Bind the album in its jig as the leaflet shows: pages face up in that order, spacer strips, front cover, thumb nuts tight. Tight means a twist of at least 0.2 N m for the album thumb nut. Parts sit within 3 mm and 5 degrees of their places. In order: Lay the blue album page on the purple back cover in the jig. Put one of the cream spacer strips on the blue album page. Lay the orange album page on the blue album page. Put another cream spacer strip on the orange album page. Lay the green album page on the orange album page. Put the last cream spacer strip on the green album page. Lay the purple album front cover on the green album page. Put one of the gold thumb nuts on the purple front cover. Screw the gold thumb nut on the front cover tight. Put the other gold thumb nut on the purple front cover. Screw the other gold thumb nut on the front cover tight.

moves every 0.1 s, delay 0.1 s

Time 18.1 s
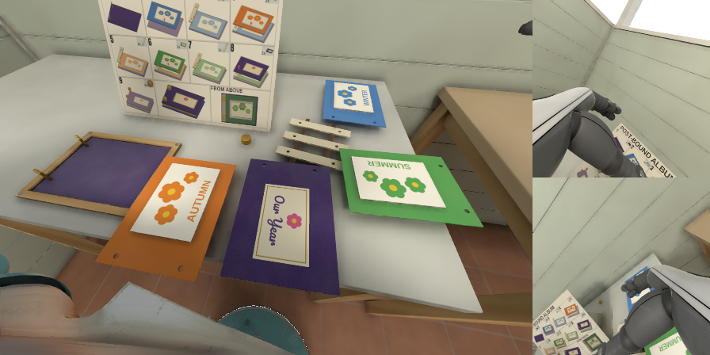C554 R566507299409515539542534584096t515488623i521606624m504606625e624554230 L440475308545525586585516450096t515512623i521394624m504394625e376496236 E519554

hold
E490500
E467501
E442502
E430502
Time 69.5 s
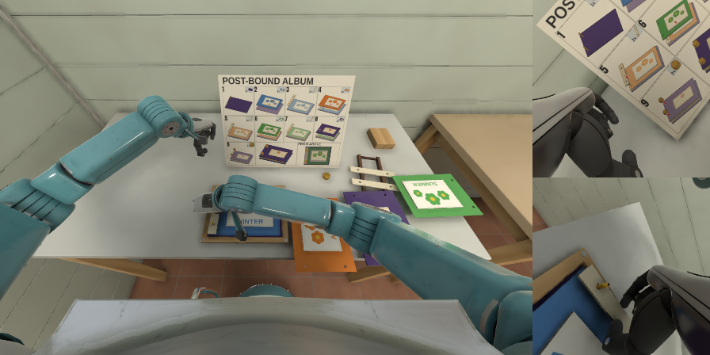C554 R460627312500593537400499504011t517527607i518562607m506545565e554592283 L450608360499600504478504403029t516484607i516423608m506456574e395571282 E500554

R500504500
R500501500500501500500
hold
hold
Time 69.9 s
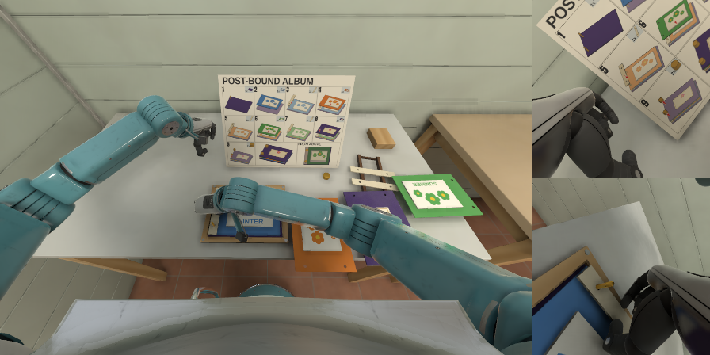C554 R460628312500593537400499504011t517527607i518562608m506545565e554592283 L450608360499600504478504403029t516484607i516423608m506456574e395571282 E500554

hold
Le496491502
Le492482505
Le491477506
Le492476506
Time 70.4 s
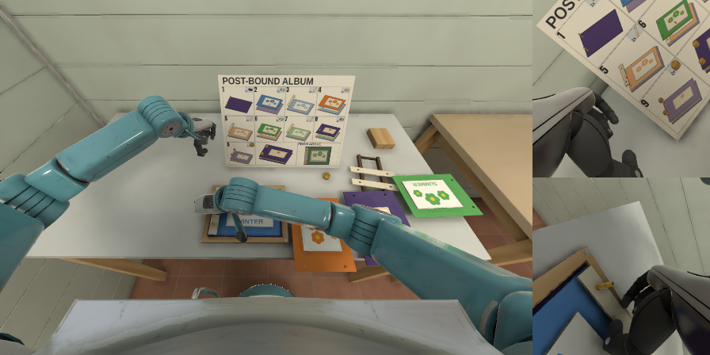C554 R460628312500593537400498504011t517527607i518562608m506545565e554592283 L450607360499600504478504403029t516484607i516423608m506456574e393567283 E500554

Le493475505
Le495476505
Le496476505
Le497477505
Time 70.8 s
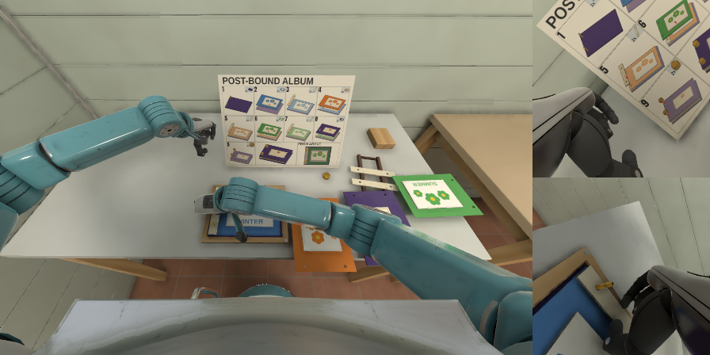C554 R460628312500593537400498504011t517527607i518562608m506545565e554592283 L450608360499600504478504403029t516484607i516423608m506456574e390557286 E500554

hold
hold
hold
Rt500501499i501498499 L495500490
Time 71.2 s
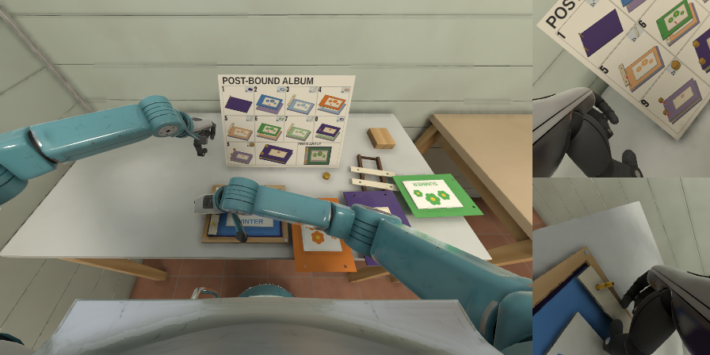C554 R460628312500593537400498504011t517527607i518562608m506545565e554592283 L450607360499600504478504403029t516484607i516423608m506456574e390551287 E500554

Rt500501500i500499500 L490500479
R499498500t500499500i500501500 L486500468
R500495500t500498500i500502500 L484500460500501500500e475494473
R500484500t500497500i500503500 L487500455500504500500
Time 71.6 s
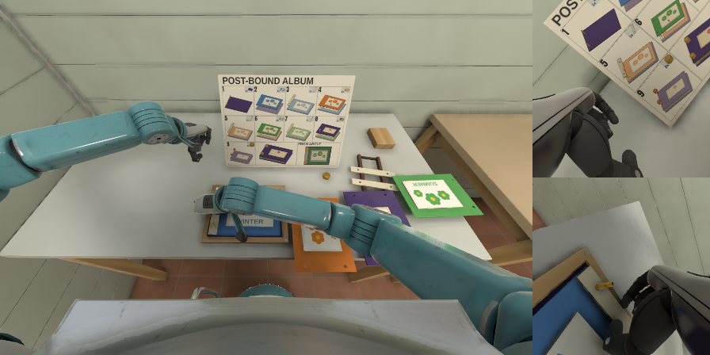C554 R460627312500593537400498504011t517527607i518562608m506545565e554592283 L447607352499600504478504403029t516484607i516423608m506456574e384551282 E500554

R502474500500499500500t500494500i499508500m500499503 L494500452499509500500
R508465501499494500500t499489501i498513499m500499505 L508502454499516500500
R518464502498488499500t498492500m500499507 L520502460499522500500
R530475503496480499500t499496500i499507500 L529502466499525500500
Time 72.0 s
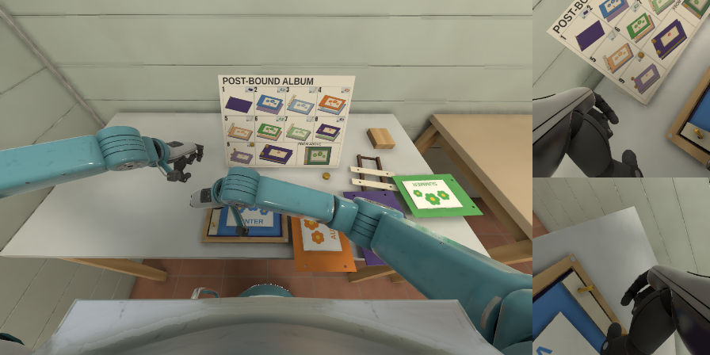C554 R462616312498593536400498499025t516518607i517573607m506544569e557587288 L446608331500600505462504408029t516484607i516423608m506456574e374549269 E500554

R539488503495473498500m500500504 L532501470498525500500
R543495504495470498500 L533501472498525500500
R543498505495469498500 L532501473499525500500e507498512
R543500504495469498500 L532501473499526500500
